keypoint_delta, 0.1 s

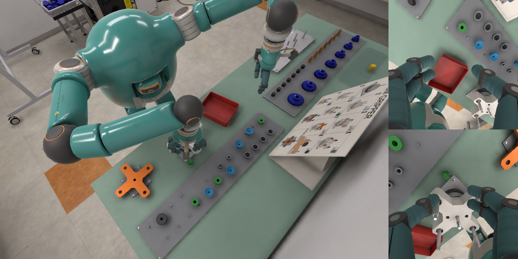R -57 614 278, -11 99 3, -99 -11 -2, 41, tips 0 -29 145, 12 28 146, -12 28 146. L 208 532 491, 1 100 -1, -13 -1 -99, 54, tips 0 36 145, 12 -36 147, -12 -35 147. Base. Camera 756, -4 87 50, 100 5 0

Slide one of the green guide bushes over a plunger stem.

R504521494493500496495497514t500500500i500500500m500500500 L509488538497501498500500506t500500500i500500500m500500500 B500500500
